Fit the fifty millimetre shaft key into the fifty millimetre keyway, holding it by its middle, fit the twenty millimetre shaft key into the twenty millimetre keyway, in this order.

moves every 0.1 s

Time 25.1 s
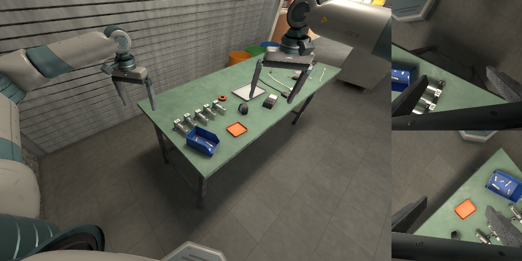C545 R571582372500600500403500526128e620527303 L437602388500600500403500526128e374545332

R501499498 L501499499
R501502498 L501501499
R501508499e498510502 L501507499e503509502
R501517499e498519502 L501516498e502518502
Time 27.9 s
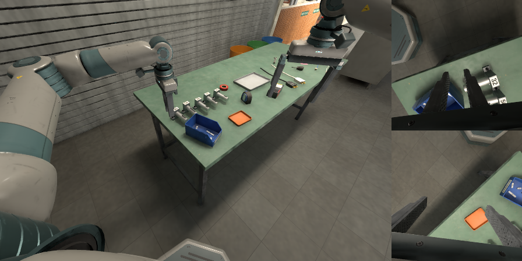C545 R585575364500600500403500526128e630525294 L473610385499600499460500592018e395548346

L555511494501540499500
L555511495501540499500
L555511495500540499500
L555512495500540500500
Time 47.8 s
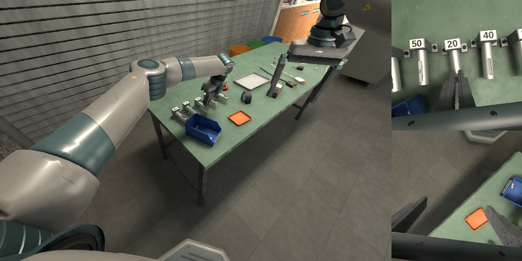C545 R584575363500600500403500526128e629525293 L515627427478594525577501564007e464553355

L501501500
L501500499
L501500498
L500500497499500499500
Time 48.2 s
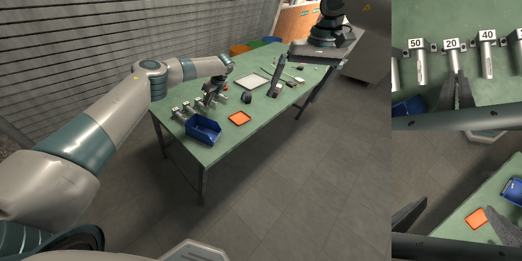C545 R584575363500600500403500526128e629525293 L515628427478594525577501564007e465553355

L500501496497500497500
L499502497492500493500
L498504498489500491500
L498504499490500491500
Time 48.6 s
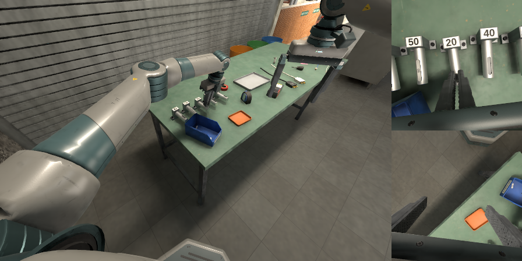C545 R584575363500600500403500526128e630525293 L515628427486598516577501564007e465554355

L498505499493500494500
L499504499496500497500
hold
hold
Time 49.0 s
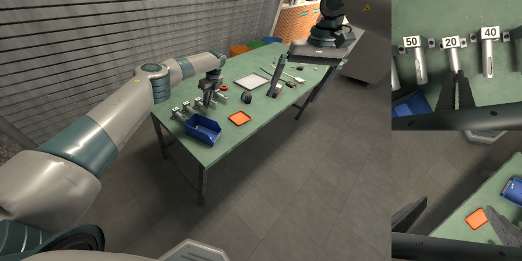C545 R584575364500600500403500526128e629525294 L515628427489599511577501564007e467555355

hold
L499498498
L499494498501500500500
L498492499503500502500
L497491499506500505500e499491500
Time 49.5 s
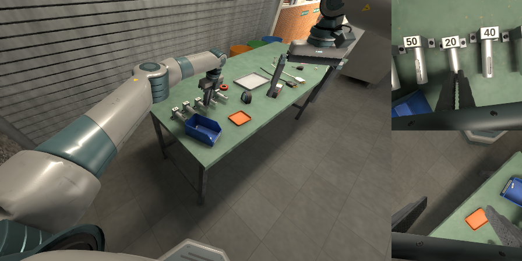C546 R584575363500600500403500526128e629525293 L515627426489599512577501564007e466555354

L497493498510500507500
L497495498512501509500
L498500499
L498503499504500504500
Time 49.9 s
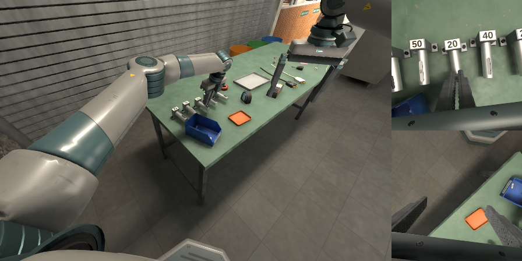C545 R584575363500600500403500526128e629525293 L514626427480595524578500563007e463551355

L499505499
L499505499
L501502500
L502501501
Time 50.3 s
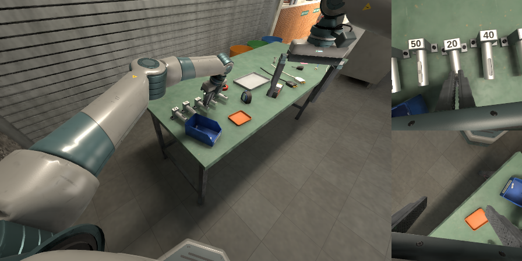C545 R584575363500600500403500526128e629525293 L514628427479594525577501564007e464552355

L502500500
L502500499
L502500498500500498500
L501501497497500496500
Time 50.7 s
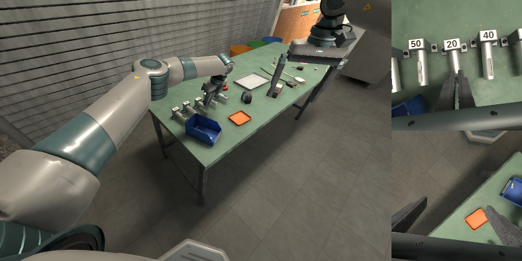C545 R584575364500600500403500526128e630525294 L515628427478594525577501564007e466552355

L501502497493500492500
R499499499 L500504498489500490500
L499505499489500490500
L499505500492500493500
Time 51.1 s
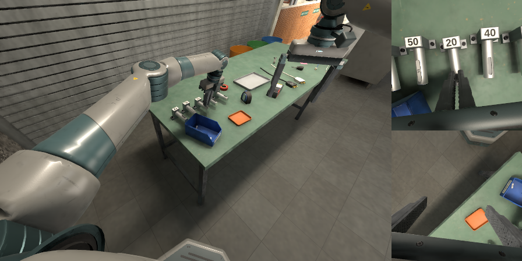C545 R584575364500600500403500526128e630525294 L515628427487598514577501564007e466554355

hold
hold
R500500500
hold
hold
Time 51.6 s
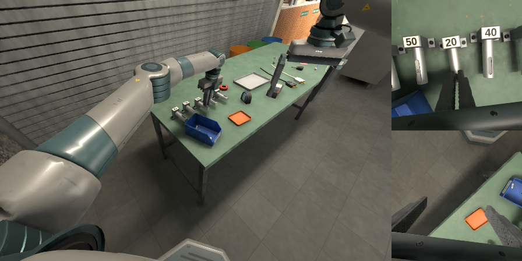C545 R584575364500600500403500526128e629525294 L515628427490599510577501564007e467555355

L499496500
L500487499
L503477495499500498500
L506472489497500498500
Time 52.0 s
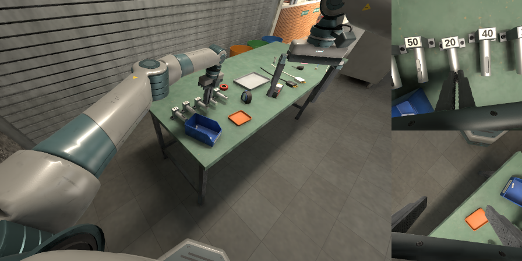C546 R584575363500600500403500526128e629525293 L516624426491599510577500564007e466553354

L508478485496500497500
L509488485496500497500
L506495490
hold
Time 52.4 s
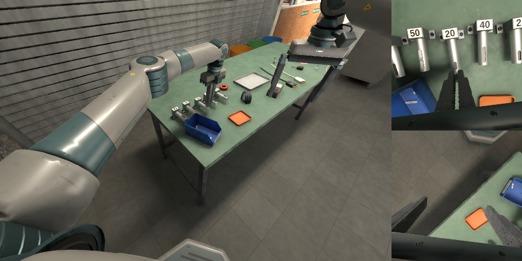C545 R584575363500600500403500526128e629525293 L519619423494600506577501564007e466550354

hold
hold
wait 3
L498499498
hold
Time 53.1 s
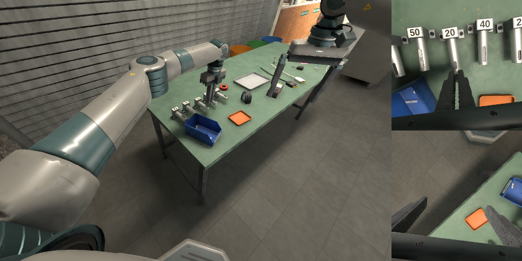C545 R584575363500600500403500526128e629525293 L519619422494600506577501564007e465550354

hold
hold
L493503503506500505500
L487507508511500509500
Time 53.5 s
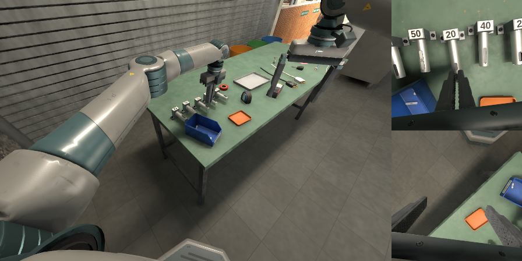C545 R584575363500600500403500526128e629525293 L517620423491599509577501564007e465550354

L486513509512500510500e499502500
L489517507509500507500
L493516504505500504500
R499499499 L496512501
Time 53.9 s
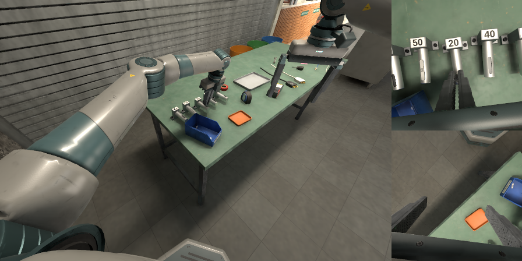C545 R584575363500600500403500526128e629525293 L514626426483597519577501564007e463551355

L498507499
L499504499501500500500
L501502500
L502501501
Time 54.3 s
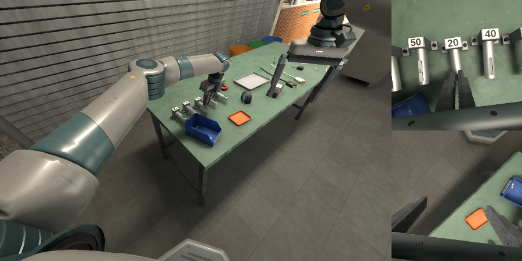C545 R584575363500600500403500526128e630525293 L514628426483596520577501564007e463553355

L502500500
L501500498
L500500496499500499500
L500500496497500497500
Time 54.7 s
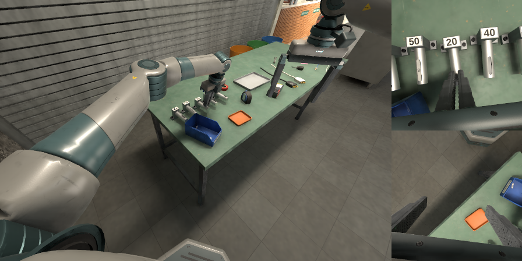C545 R584575363500600500403500526128e629525293 L515628426483597519577501564007e464553355

L499501497492500493500
L498502498489500491500
L498503498489500491500
L498503498493500494500
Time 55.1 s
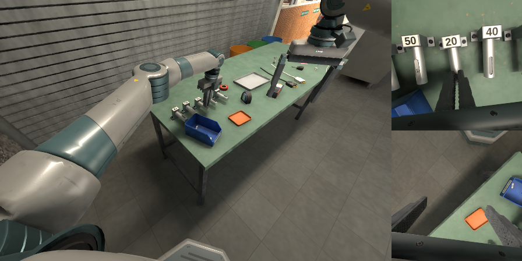C545 R584575363500600500403500526128e629525293 L515629426493599507577501564007e466555354

L498501498496500497500
hold
hold
hold
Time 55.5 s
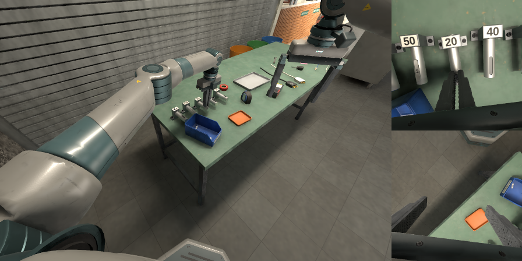C545 R584575363500600500403500526128e629525293 L515629426494600505577501564007e468556354

L498501498500500500510
L498501498500500500509
hold
hold
L499497497
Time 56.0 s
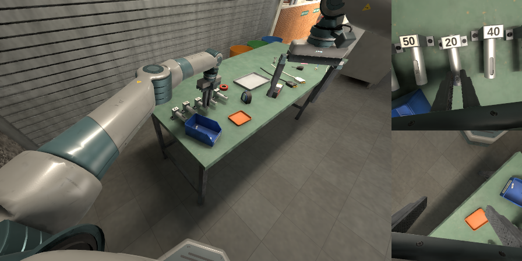C545 R584575363500600500403500526128e629525293 L515630426494600505577501564016e468556354

L499489498
L499478498500500500540
L499461497500500500540
L501448495500500500540
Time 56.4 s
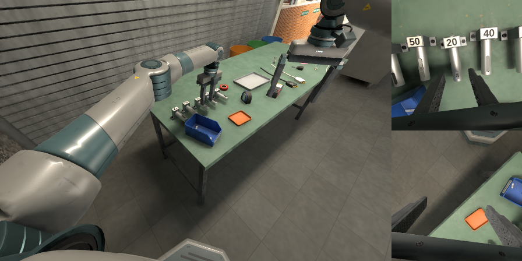C545 R584575363500600500403500526128e629525293 L515621426494600505577501564060e468553354

L504444491501500500518
L508449486e501472498
L508463485500500500500e503478498
L506475488
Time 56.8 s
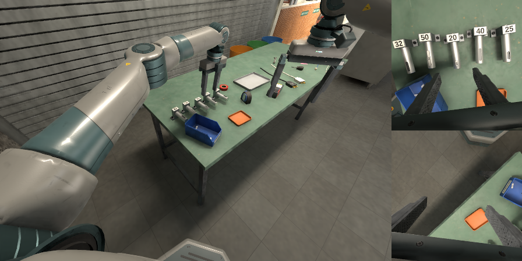C545 R584575363500600500403500526128e629525293 L518605423494600506577501564070e466542354

L503488492
L501495496
hold
hold
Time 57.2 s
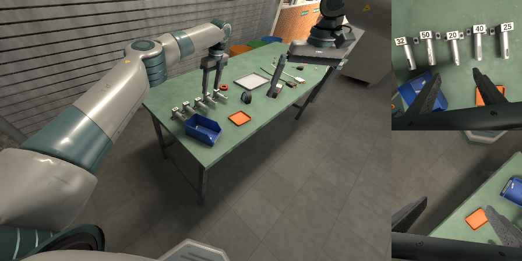C545 R584576363500600500403500526128e629525293 L519603422494600505577501564070e466541354

hold
hold
hold
hold
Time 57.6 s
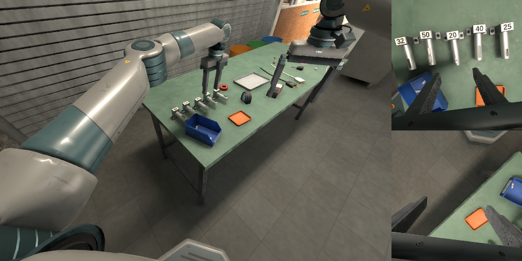C545 R584575363500600500403500526128e629525293 L519603422494600505577501564070e466541354

hold
hold
hold
hold
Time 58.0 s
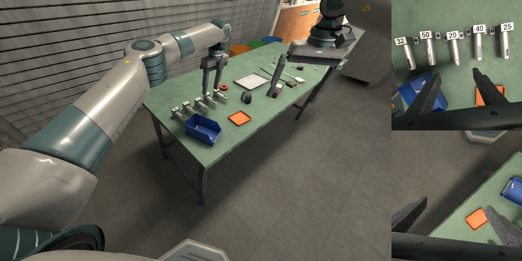C545 R584575363500600500403500526128e629525293 L519603422494600505577501564070e466541354

done
